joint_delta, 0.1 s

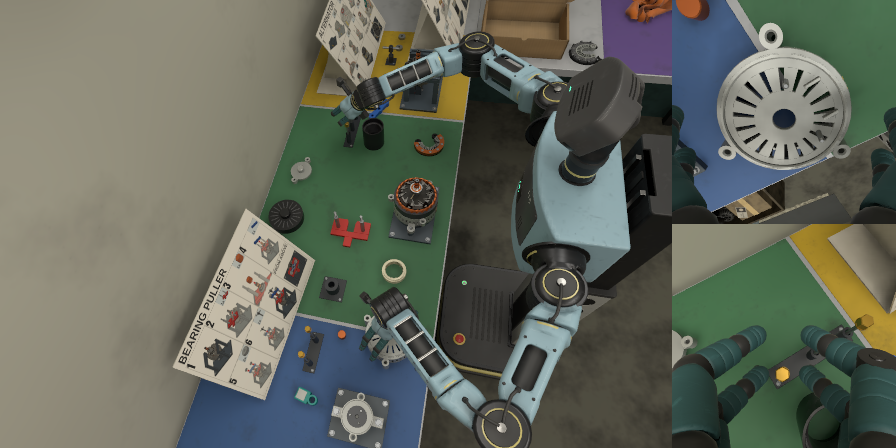R joints 81 52 -87 85 -131 71 -17, 646 -366 144, 52 -33 -79, -54 -84 0, 25, tips 19 -21 131, 19 21 131, -19 21 131, -19 -21 131. L joints 83 78 -95 124 -99 79 -77, 387 298 85, 2 -2 -100, -55 -83 0, 112, tips 18 80 122, 19 -80 122, -19 -80 122, -19 80 122. Torso joints 707. Base. Camera 333 563 1198, 21 -43 -88, -97 -22 -12

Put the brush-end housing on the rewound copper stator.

R500500500500500500500501t500500500i500500500m500500500r500500500 L483490489490481486515500t500501501i500500500m500500501r500500500 B500500500
